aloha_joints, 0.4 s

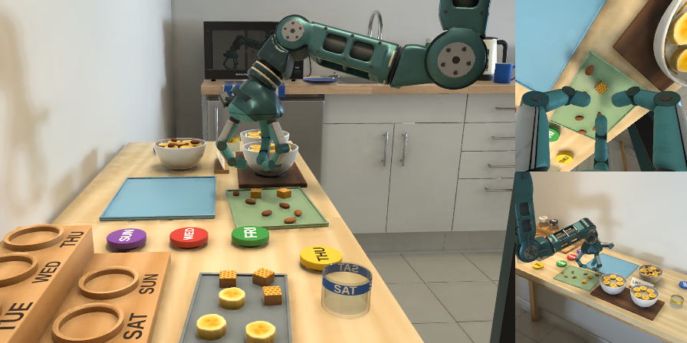R joints 8 -5 110 21 -71 148, 407 -10 882, -1 0 -100, -92 -39 1, 34, tips 0 -26 136, 22 13 136, -22 13 136. Torso joints 790. Base. Camera 248 832 1109, 18 -95 -26, -98 -18 0
[0.141, -0.090, 1.914, 0.359, -1.233, 2.584, 0.23, 0.000, -0.026, 0.136, 0.022, 0.013, 0.136, -0.022, 0.013, 0.136, 0.790, 0.000, 0.000, 0.000]

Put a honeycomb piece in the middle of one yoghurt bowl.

[0.130, -0.106, 1.858, 0.341, -1.139, 2.598, 0.23, 0.000, -0.026, 0.136, 0.022, 0.013, 0.136, -0.022, 0.013, 0.136, 0.790, 0.000, 0.000, 0.000]
